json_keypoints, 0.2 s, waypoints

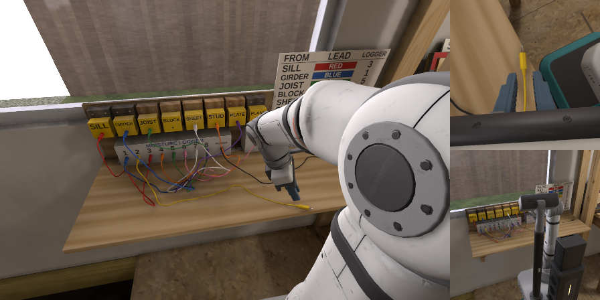R 350 -118 66, -19 -46 -87, -93 37 0, 20. Base. Head -9 38. Camera 9 137 512, 78 -12 -61, -15 -99 0
{"arm": {"points": [372.6, -63.0, 170.7, 368.9, -125.4, 66.3, 332.0, -110.6, 66.4]}, "base": [0.0, 0.0, 0.000], "head": [-0.152, 0.660]}

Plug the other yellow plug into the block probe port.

{"arm": {"points": [369.5, -76.7, 152.5, 365.8, -139.1, 48.2, 328.9, -124.3, 48.2]}, "base": [-0.1, 0.0, 0.000]}
